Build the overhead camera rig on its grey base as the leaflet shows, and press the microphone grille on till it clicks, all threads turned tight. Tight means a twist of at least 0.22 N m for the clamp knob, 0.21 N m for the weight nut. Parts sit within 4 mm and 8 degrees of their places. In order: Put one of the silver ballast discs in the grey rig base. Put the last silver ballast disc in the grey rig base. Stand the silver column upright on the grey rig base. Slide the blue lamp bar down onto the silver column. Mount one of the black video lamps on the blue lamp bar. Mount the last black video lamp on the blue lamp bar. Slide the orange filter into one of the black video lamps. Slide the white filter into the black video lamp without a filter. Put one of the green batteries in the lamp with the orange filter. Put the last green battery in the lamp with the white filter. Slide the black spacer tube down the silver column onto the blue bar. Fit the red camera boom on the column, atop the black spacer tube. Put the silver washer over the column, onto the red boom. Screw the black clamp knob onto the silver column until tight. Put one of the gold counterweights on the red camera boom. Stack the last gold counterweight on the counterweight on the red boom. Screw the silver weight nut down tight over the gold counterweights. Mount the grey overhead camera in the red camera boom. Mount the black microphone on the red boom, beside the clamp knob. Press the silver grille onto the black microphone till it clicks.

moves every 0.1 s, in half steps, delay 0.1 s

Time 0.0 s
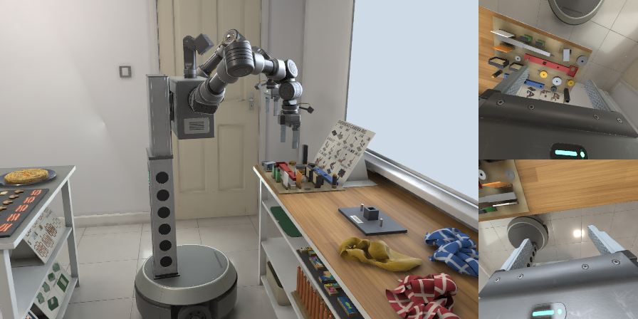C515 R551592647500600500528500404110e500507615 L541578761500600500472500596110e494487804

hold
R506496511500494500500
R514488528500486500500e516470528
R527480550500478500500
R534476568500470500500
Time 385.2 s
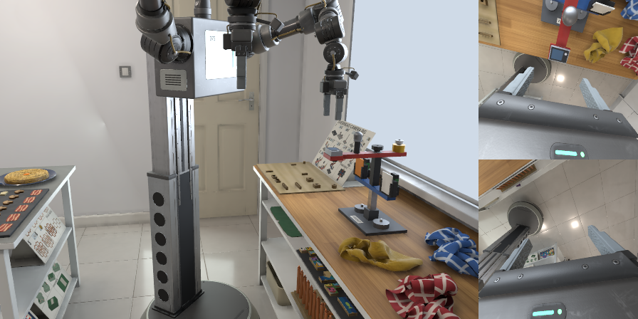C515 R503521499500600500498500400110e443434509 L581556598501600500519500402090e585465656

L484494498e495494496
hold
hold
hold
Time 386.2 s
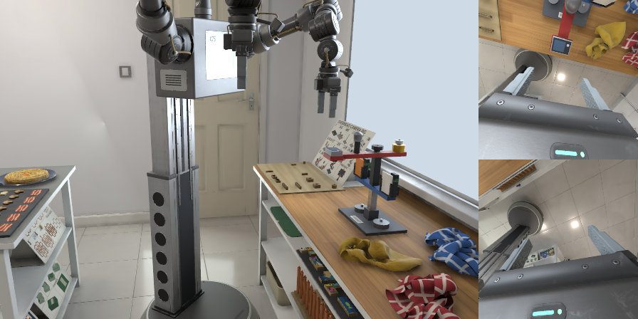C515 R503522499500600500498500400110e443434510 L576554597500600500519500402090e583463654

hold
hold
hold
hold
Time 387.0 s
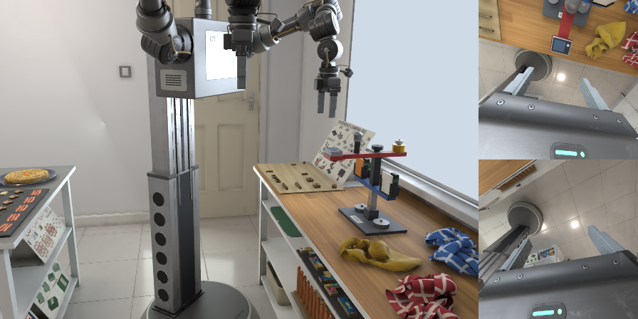C515 R503522499500600500498500400110e443434510 L576554597500600500519500402090e583463654

done
